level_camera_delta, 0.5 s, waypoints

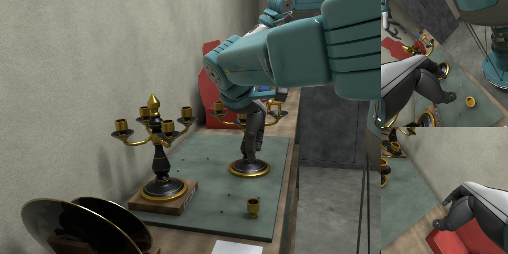R 196 144 1109, 0 100 0, -100 0 1, 28, tips 15 17 124, 15 76 125, 6 44 74. L 113 256 626, 0 100 0, -39 0 -92, 27, tips 15 -17 124, 16 -76 126, 6 -43 74. Camera 408, -2 30 95, 100 8 0

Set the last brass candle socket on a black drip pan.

R500500500500500500500t500500500i500501500m500500500 L490580471500475500501t500500500i500500500m500500499
